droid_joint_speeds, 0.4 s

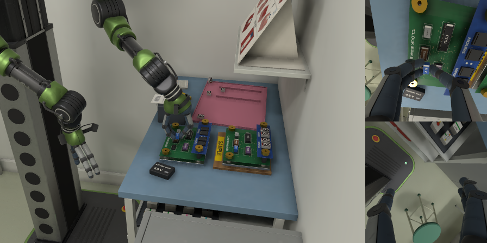R joints 1 -37 91 19 -71 31, 147 -206 783, 26 -13 -96, 70 -65 28, 126, tips 0 -75 146, 12 74 147, -12 74 147. L joints -47 9 67 -38 -54 -114, 439 -82 864, 0 1 -100, 100 4 0, 7, tips 0 13 145, 12 -12 146, -12 -12 146. Torso joints 827. Base. Camera 600 -1062 1503, -13 85 -51, 99 15 2

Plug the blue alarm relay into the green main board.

[0.00, 0.00, 0.00, 0.00, 0.00, 0.00, 0.00, 0.000, 0.000, 0.000, 0.000, 0.000, 0.000, 0.000, 0.000, 0.000, -0.06, 0.07, -0.13, -0.02, 0.06, 0.03, 1.00, 0.000, 0.000, 0.000, 0.000, 0.000, 0.000, 0.000, 0.000, 0.000, 0.000, 0.000, 0.000, 0.000]
